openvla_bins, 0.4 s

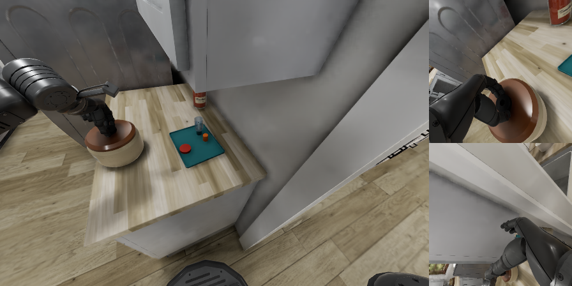R 147 -130 24, -80 -45 40, 55 -25 80, 96, tips 15 -12 123, 21 106 124, 4 106 125, -13 107 122, -28 104 102. L -359 -51 483, -7 68 73, 34 70 -63, 37, tips 16 -19 125, 24 -71 125, 6 -72 126, -10 -43 56, -22 -42 51. Base. Camera 460, 6 -69 -72

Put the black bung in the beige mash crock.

128 128 128 128 128 128 255 128 128 128 128 128 128 128 128 128 128 128 128 128 128 128 128 125 124 128 128 128 131 128 133 128 128 123 128 128 123 128 129 130 130 128 128 128 128 128 128
